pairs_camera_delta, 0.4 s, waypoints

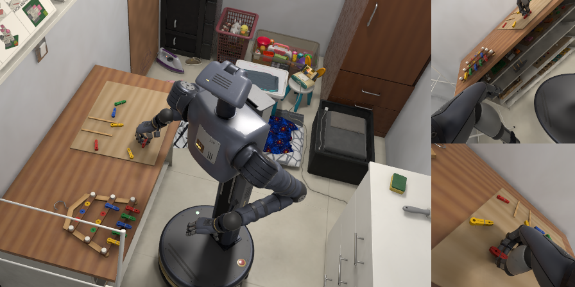R -354 -8 2100, -11 66 74, -98 -20 3, 11, tips 15 33 125, 21 59 125, 4 59 125, -11 48 115, -21 39 60. L -50 380 1787, -11 66 75, 93 33 -15, 96, tips 15 12 123, 21 -106 124, 4 -106 125, -13 -107 122, -28 -104 102. Base. Camera 1622, 11 -66 -74

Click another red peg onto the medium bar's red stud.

R: position x=+0 y=+0 z=+0 grip=-11 thumb thumb_x=+1 thumb_y=+4 thumb_z=-1 index index_x=+0 index_y=-4 index_z=-1 middle middle_x=+1 middle_y=-3 middle_z=-2 ring ring_x=+0 ring_y=+0 ring_z=+0 little little_x=+0 little_y=+0 little_z=+0 | L: position x=+0 y=+0 z=+0
